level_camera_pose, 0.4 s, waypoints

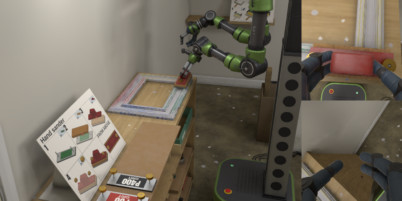R 203 755 2321, -43 86 27, 87 32 38, 28, tips 0 -24 145, 12 22 146, -12 22 147. L 174 833 2013, -47 87 13, 30 2 95, 58, tips 0 38 145, 12 -38 146, -12 -36 146. Base. Camera 1781, -1 45 89, 100 3 0
R551689830457586527587532538028t500500500i500500500m500500500 L543708753453587513530502595058t500500500i500500500m500500500 B500500500

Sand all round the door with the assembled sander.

R551689830457586527587532538029m500499500 L526708771453587511530504595043t500472494i500526493m500523495
